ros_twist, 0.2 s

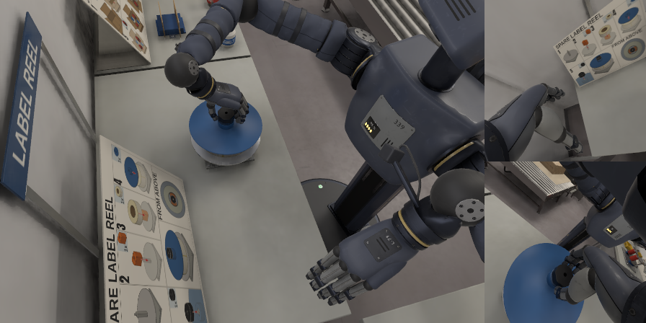R 447 -249 151, 0 0 -100, -99 16 0, 43, tips 15 18 124, 21 77 126, 4 75 126, -13 74 122, -28 76 110. L 456 232 284, 0 0 -100, -100 0 0, 96, tips 15 12 123, 21 -106 124, 4 -106 125, -13 -107 122, -28 -104 102. Base. Camera 702 268 833, -28 -45 -85, -89 45 6

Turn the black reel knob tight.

right_twist: {linear: {x: -0.002, y: 0.000, z: 0.000}, angular: {x: 0.01, y: 0.00, z: -0.84}}
right_gripper: {position: 0.025}
right_thumb: {thumb_x: 0.010, thumb_y: 0.118, thumb_z: -0.030}
right_index: {index_x: 0.000, index_y: -0.059, index_z: -0.012}
right_middle: {middle_x: 0.000, middle_y: -0.024, middle_z: -0.009}
right_ring: {ring_x: 0.000, ring_y: -0.005, ring_z: 0.000}
right_little: {little_x: 0.000, little_y: -0.007, little_z: 0.000}
left_twist: {linear: {x: 0.000, y: 0.000, z: 0.000}, angular: {x: 0.00, y: 0.00, z: 0.00}}
left_gripper: {position: 0.096}
left_thumb: {thumb_x: 0.000, thumb_y: 0.000, thumb_z: 0.000}
left_index: {index_x: 0.000, index_y: 0.000, index_z: 0.000}
left_middle: {middle_x: 0.000, middle_y: 0.000, middle_z: 0.000}
left_ring: {ring_x: 0.000, ring_y: 0.000, ring_z: 0.000}
left_little: {little_x: 0.000, little_y: 0.000, little_z: 0.000}
cmd_vel: {linear: {x: 0.000, y: 0.000}, angular: {z: 0.00}}
